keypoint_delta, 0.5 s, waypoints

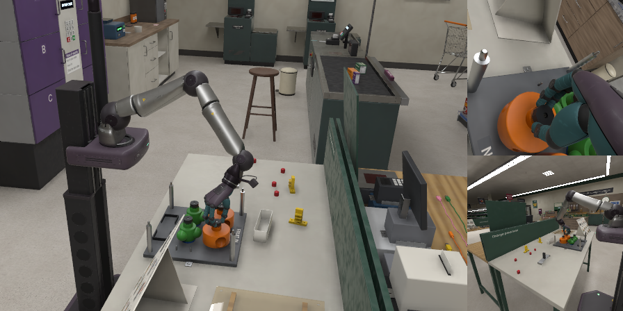R -27 858 1350, 0 100 0, -82 0 -58, 23, tips 16 27 124, 24 63 125, 7 68 125, -10 43 56, -22 42 51. Base. Camera 964, 1 40 91, 100 -4 0

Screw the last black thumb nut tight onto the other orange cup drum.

R497498503505501504493501497t500495500i500505500m500505500r500500500l500500500 B500500500
